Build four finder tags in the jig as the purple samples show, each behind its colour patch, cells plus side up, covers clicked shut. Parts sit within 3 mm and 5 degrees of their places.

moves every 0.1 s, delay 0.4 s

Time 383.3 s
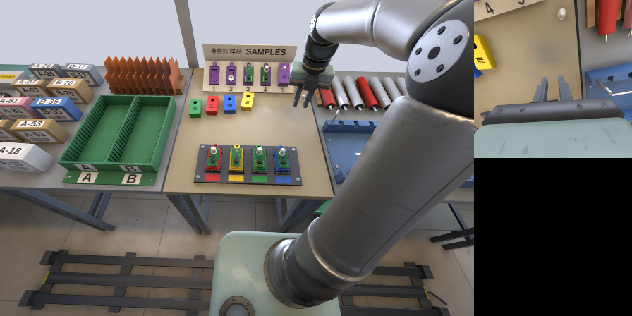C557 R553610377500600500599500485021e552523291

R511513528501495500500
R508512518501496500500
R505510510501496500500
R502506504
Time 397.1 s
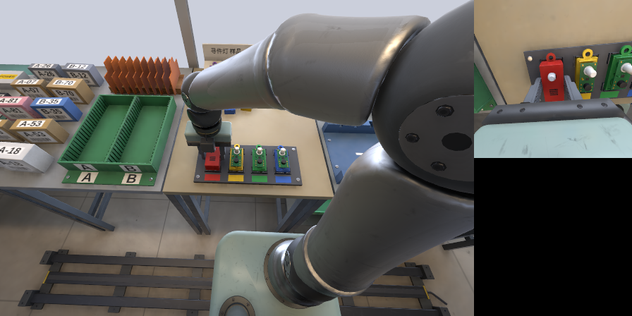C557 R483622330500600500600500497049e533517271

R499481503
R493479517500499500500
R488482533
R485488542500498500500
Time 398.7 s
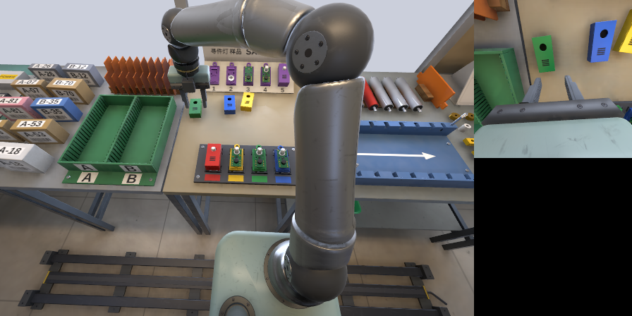C557 R465614379500600500600500504047e526538317

R499504501
hold
hold
hold
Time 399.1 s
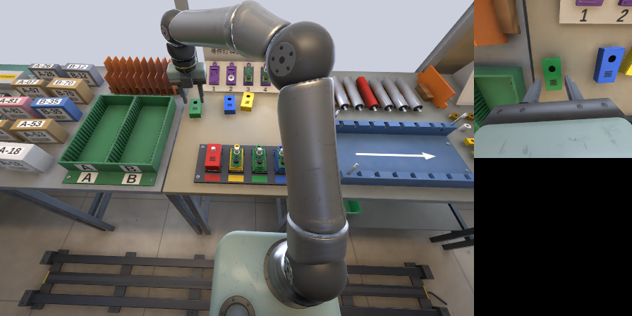C557 R462618386500600499600500506047e524543322

R501508499
R501517499500499500500
R500518499
R500514500
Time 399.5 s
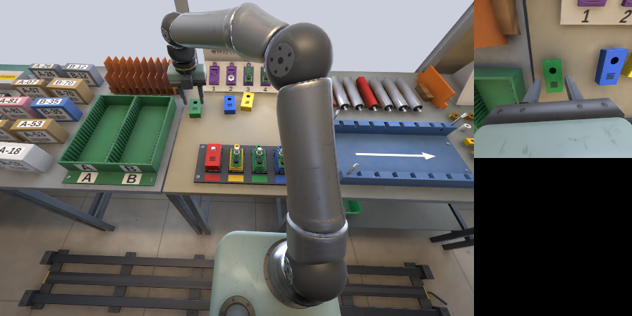C557 R462619386500600500600500506047e523543322

R500508500
R500504500
hold
R500500500
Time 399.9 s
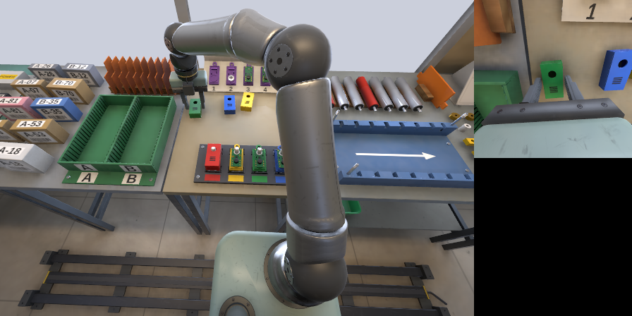C557 R462626386500600500600500507047e523544324

R500500500500500500481
hold
R500500500
hold
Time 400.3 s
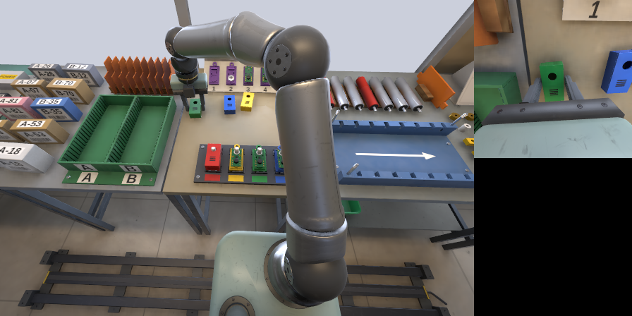C557 R462627386500600500600500507047e523544324

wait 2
R501488498e505497497
R504476495
R514468486500501500500
R523467477
R530471469500502500500
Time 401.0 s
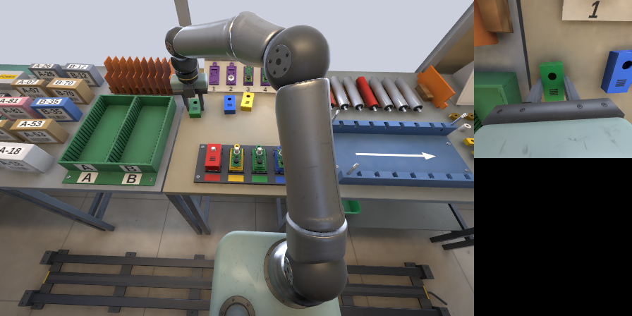C557 R462626385500600499600500507039e524544323

R534480465500502500500
R536486462
R537490462499502500500
R537493462
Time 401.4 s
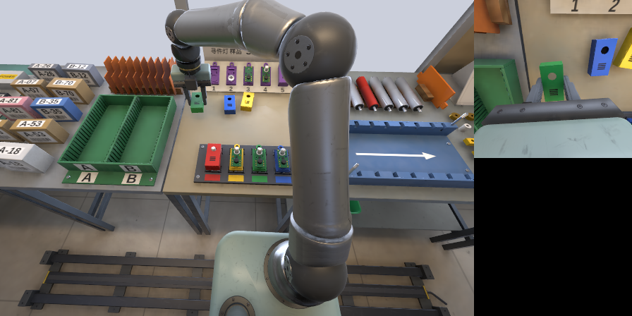C557 R469612378500600500600500506039e531533311

R537496461499502500500
R537498461
R537500462500501499500
R537503462500502499500
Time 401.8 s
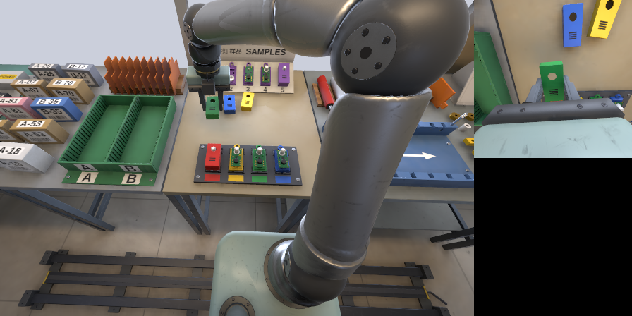C557 R485607361500600500600500503039e538521289

R536506462
R532508467499502500500
R526509474
R518509482500501499500
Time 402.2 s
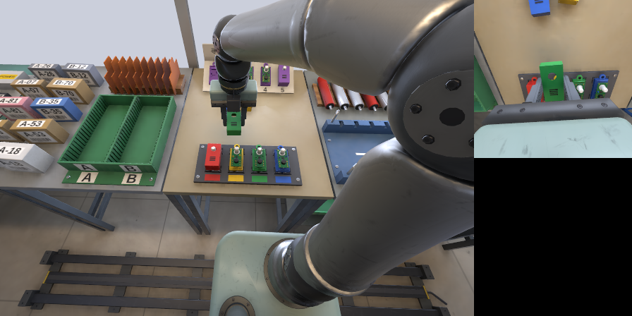C557 R502606344500600500600500501039e534516263

R511508489500501499500
R505505496
R501503499
R500502500
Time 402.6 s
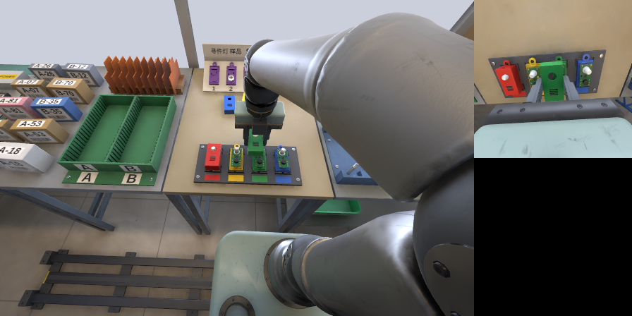C557 R515610331500600500600500498039e529517248

hold
hold
hold
R500509500
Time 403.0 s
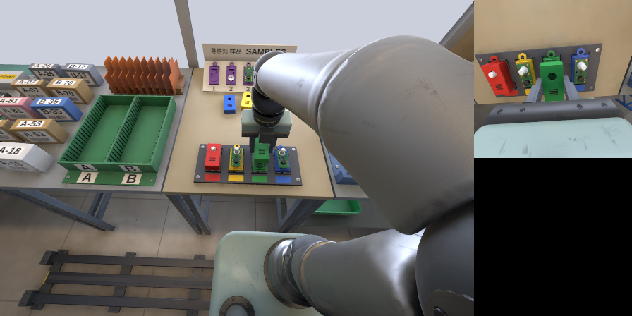C557 R517612329500600500600500497039e529517247

R500519500
R500519500
R499515499
R499511499
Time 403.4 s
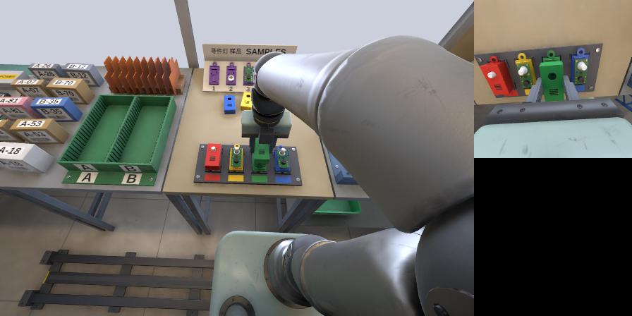C557 R517614329500600500600500497039e530517248

R500510500
R500511500
R500512500
R500513500
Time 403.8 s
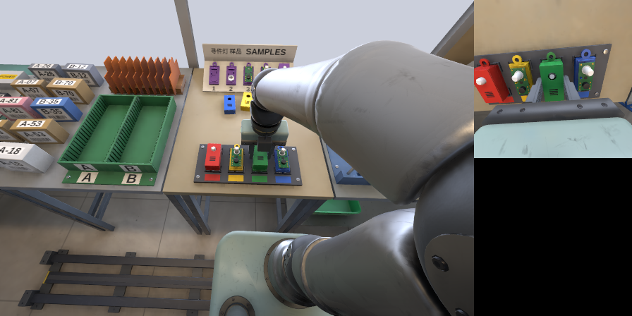C557 R517621329500600500600500497039e531516252

hold
hold
R501506500
R500501500
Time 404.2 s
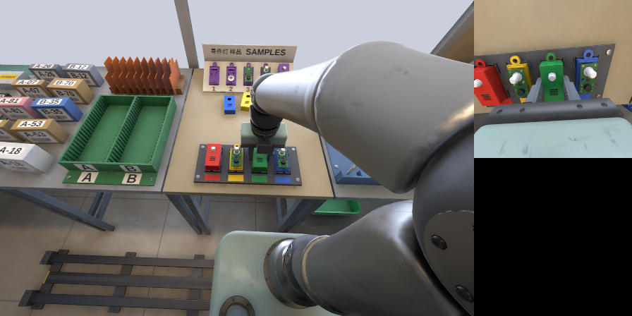C557 R517622329500600500600500497039e531516254

R500500500
R500500500500500500510
R500500500500500500508
R501499500
hold
R500497501
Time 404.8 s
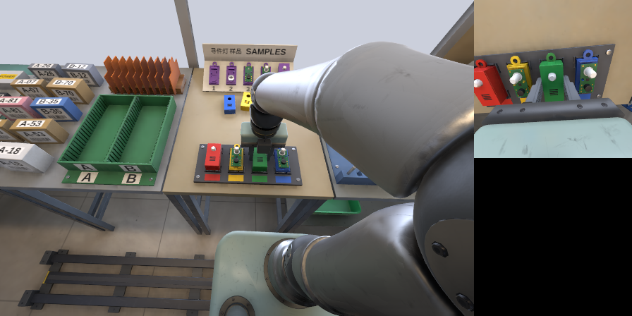C557 R517622329500600500600500497039e531516253

R499488502
R499480506
R498480523500501500500
R496485540500503500500
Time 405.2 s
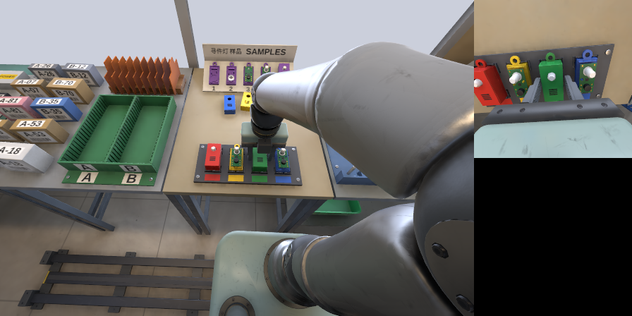C557 R517622329500600500600500497047e531516253

R495491548500503500500
R495494550500503500500
R495497551500503501500
R494499551500503501500
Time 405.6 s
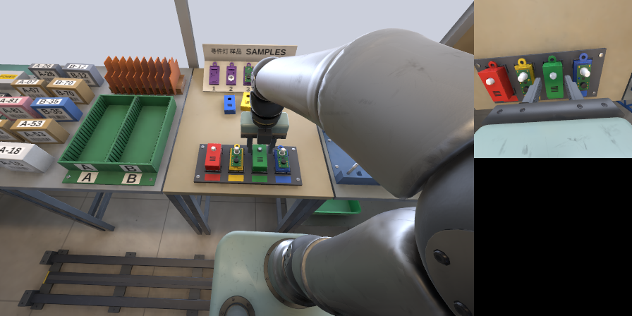C557 R516614336500600500600500496047e533516259

R494501551501503500500e517515552
R495503551501502500500
R496505550501502500500
R494507548500503500500
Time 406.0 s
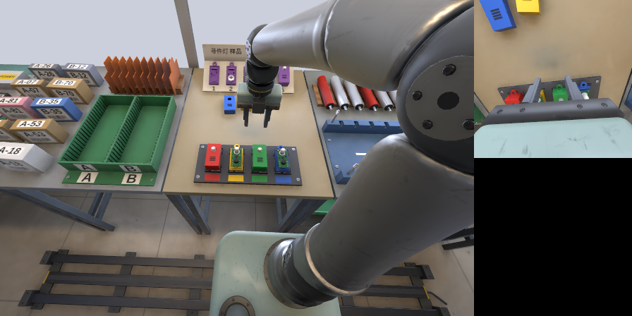C557 R514611358500600499600500491047e541519282

R495509542500503500500
R497511534501503500500
R498510522501503500500
R499509512501502500500
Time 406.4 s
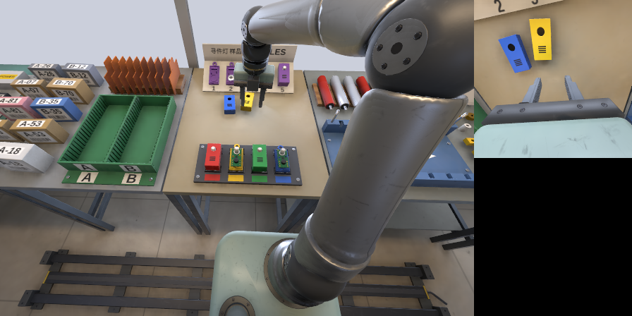C557 R511613381500600500599500488047e545528304

R499506505
R500503502
R500501500
hold
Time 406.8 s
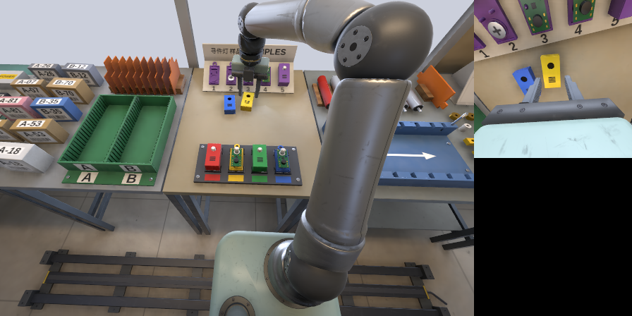C557 R510617394500600499599500483047e545534314

hold
R500509499
R500517499
R500518500
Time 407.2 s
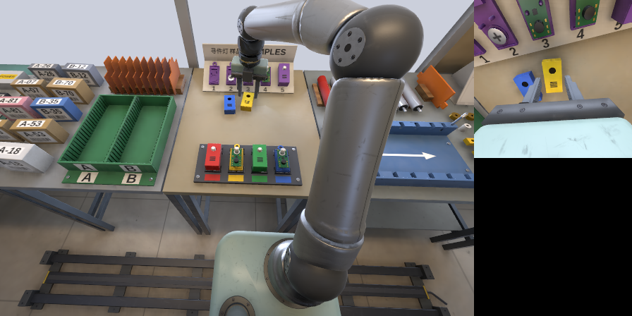C557 R510619395500600500599500483047e545535315

R500514500
R499508500
hold
hold
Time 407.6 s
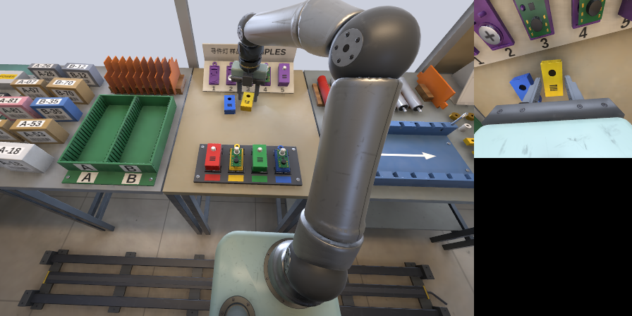C557 R510624394500600500598500483047e545536316

R500500500500501500481
hold
hold
hold
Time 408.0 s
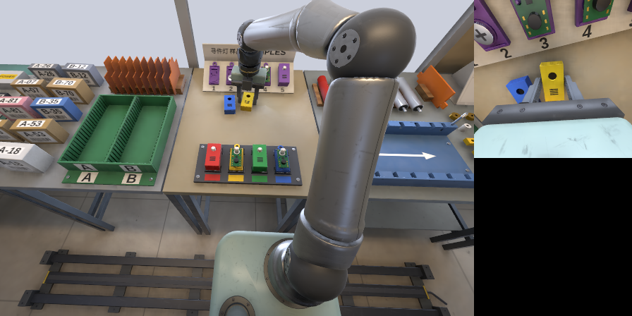C557 R510626394500600500598500483047e545536317

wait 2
R500489498
R500477494500499500500
R497468482500498500500
R495467469500498500500
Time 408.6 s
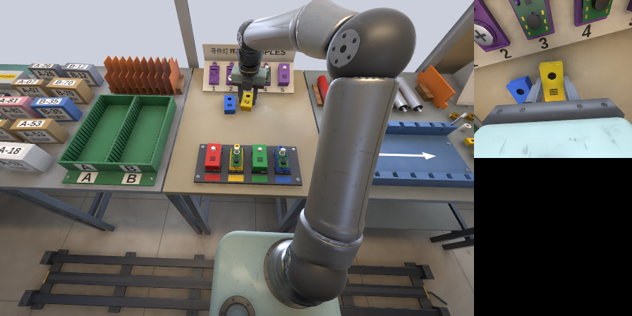C557 R510626394500600500598500482039e544536317

R494472458500498500500
R492480453499497500500
R491486450499497500500
R492491449499497500500
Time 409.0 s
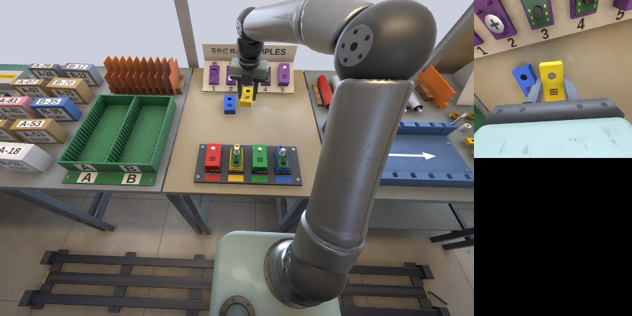C557 R509614386500600501599500484039e544529307

R492495448499497500500
R492499448499498500500
R491502448500498500500
R492504449500497500500
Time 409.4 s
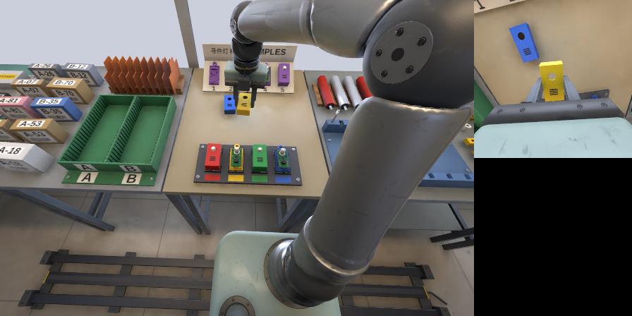C557 R505607365500600500599500489039e540520286

R493506455499497500500
R494508464499497500500
R496508476499497500500
R498507486500497500500
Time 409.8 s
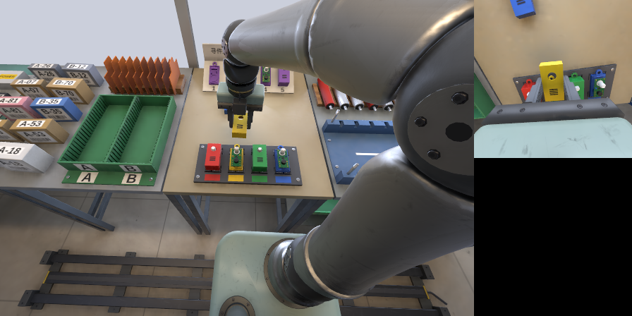C557 R502608342500600501600500492039e534516264

R499506494e496500495
Re496500499
R500501500
hold
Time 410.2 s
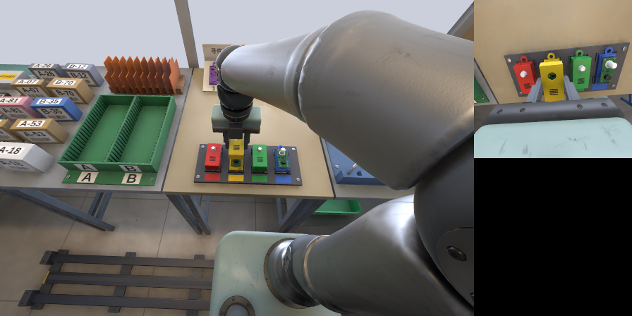C557 R500611330500600500600500497039e532516253

hold
hold
R500510500
R500519500
R501519500
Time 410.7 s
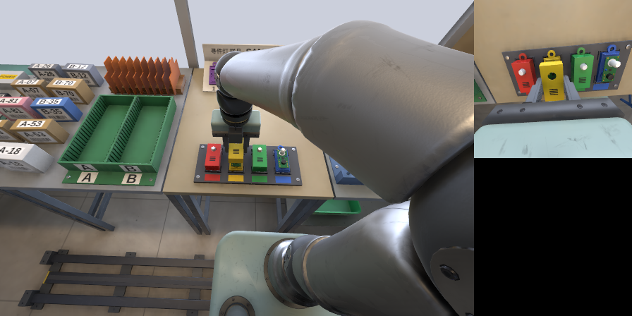C557 R500612330500600500600500497039e531516253

R500514500
R500511500
R500510500
R500511500
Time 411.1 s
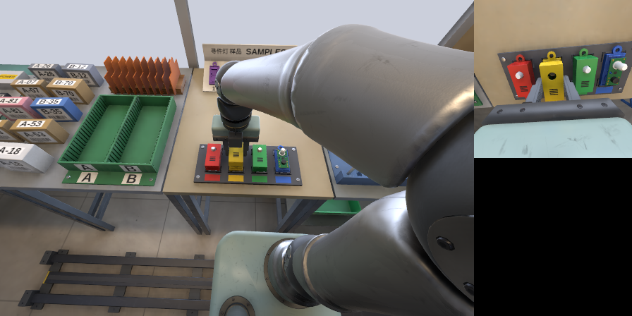C557 R500618330500600500600500497039e532516257

R500512500
R500513500
hold
hold
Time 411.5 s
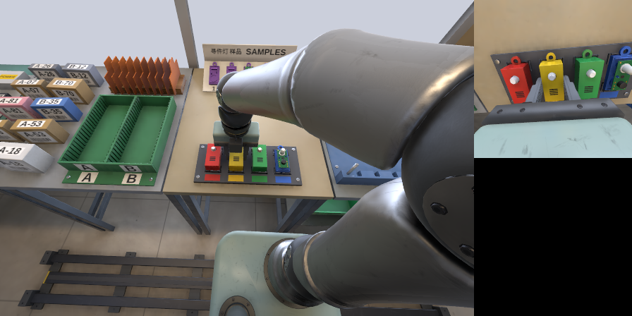C557 R500622330500600500600500497039e532516260

R500506500
R500501500
R500501500
R500501500500501500510
R500500500499501500508
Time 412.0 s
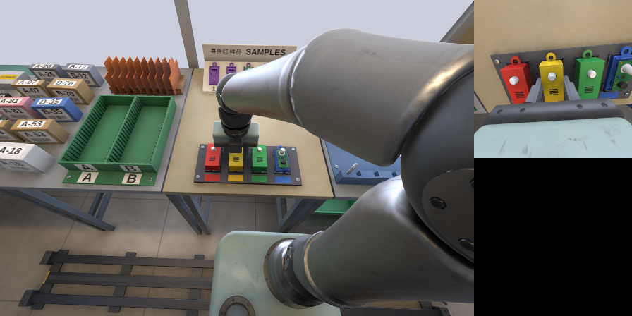C557 R500622330500600500600500497039e532516260

hold
R500499500500500500500
R500497500
R500489501
R499482506
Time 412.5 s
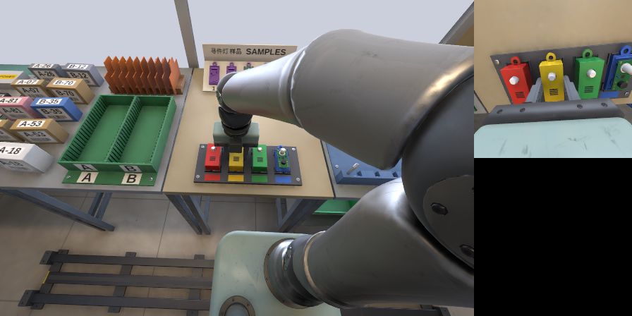C557 R500622330500600500600500497039e533516260

R498481521
R497484537500499500500
R496489545500498500500
R495493547
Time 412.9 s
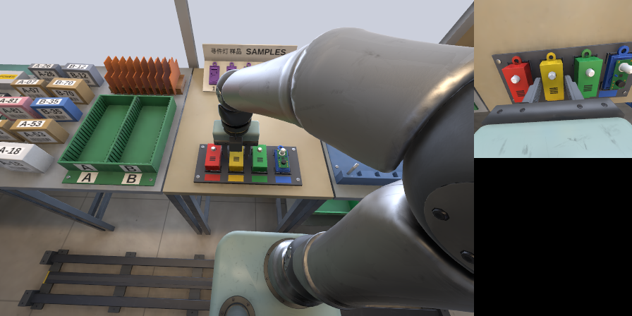C557 R500618330500600500600500497047e532516258

R494497548500499500500
R495500548500499500500
R495502548500498500500
R495503548
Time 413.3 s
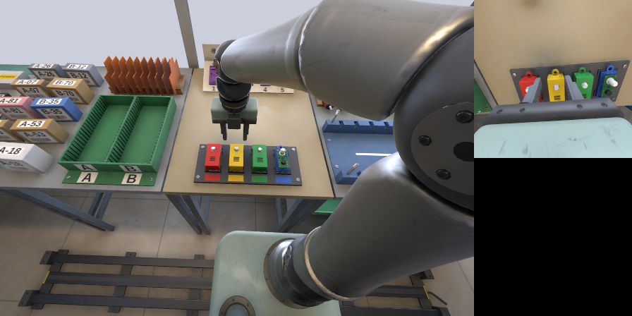C557 R498612346500600500600500498047e537518276

R495505548501499500500
R495507545501499500500e502523542
R496509538501498500500
R497511530
